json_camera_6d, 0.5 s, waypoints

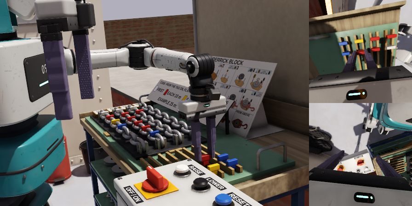R -133 -3 588, 8 97 24, 7 -24 97, 128. L 144 149 988, 8 97 24, -91 17 -38, 33. Base. Camera 454, -8 -97 -24
{"right": {"position": [-0.133, -0.003, 0.588], "rotation": [-0.995, 0.058, 0.083, 0.066, -0.242, 0.968], "gripper": 0.128}, "left": {"position": [0.144, 0.149, 0.988], "rotation": [0.407, 0.185, -0.894, -0.910, 0.169, -0.379], "gripper": 0.033}, "base": [0.000, 0.000, 0.000]}

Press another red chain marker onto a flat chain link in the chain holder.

{"right": {"position": [-0.133, -0.003, 0.588], "rotation": [-0.995, 0.059, 0.083, 0.066, -0.242, 0.968], "gripper": 0.128}, "left": {"position": [0.117, 0.075, 1.031], "rotation": [0.408, 0.185, -0.894, -0.910, 0.168, -0.380], "gripper": 0.000}, "base": [0.000, 0.000, 0.000]}
